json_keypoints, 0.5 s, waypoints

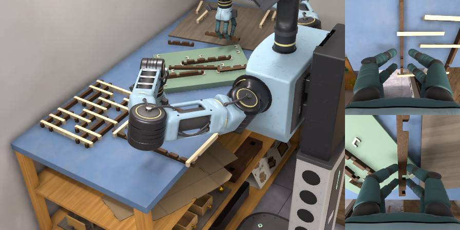R 505 -476 890, -5 1 -100, 2 -100 -1, 12, tips 19 -14 131, 19 14 131, -19 13 131, -19 -15 131. L 383 210 922, 8 -5 -100, -1 -100 5, 22, tips 19 19 131, 19 -19 131, -19 -19 131, -19 19 131. Base. Camera -421 1205 1911, 48 -64 -60, -83 -56 -6
{"right": {"points": [510.9, -476.8, 1009.9, 505.2, -459.5, 890.2, 505.7, -491.6, 889.8], "thumb": [18.6, -14.2, 130.7], "index": [18.6, 14.1, 130.7], "middle": [-18.6, 13.4, 131.0], "ring": [-18.6, -14.9, 131.2]}, "left": {"points": [373.0, 216.2, 1041.0, 383.0, 189.0, 922.6, 383.4, 231.2, 920.5], "thumb": [18.6, 19.3, 130.6], "index": [18.6, -19.1, 131.3], "middle": [-18.6, -19.1, 131.2], "ring": [-18.6, 19.4, 131.3]}, "base": [0.0, 0.0, 0.000]}

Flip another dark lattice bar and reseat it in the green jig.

{"right": {"points": [487.2, -392.7, 1087.8, 482.6, -360.3, 971.9, 482.8, -380.2, 968.1], "thumb": [18.6, -2.0, 125.7], "index": [18.6, -5.2, 121.7], "middle": [-18.6, -6.1, 121.1], "ring": [-18.6, 5.9, 121.7]}, "left": {"points": [373.5, 217.1, 1040.8, 383.3, 189.2, 922.6, 383.4, 231.5, 920.2], "thumb": [18.6, 20.2, 130.6], "index": [18.6, -18.9, 131.3], "middle": [-18.6, -19.0, 131.2], "ring": [-18.6, 19.2, 131.2]}, "base": [0.0, 0.1, 0.000]}
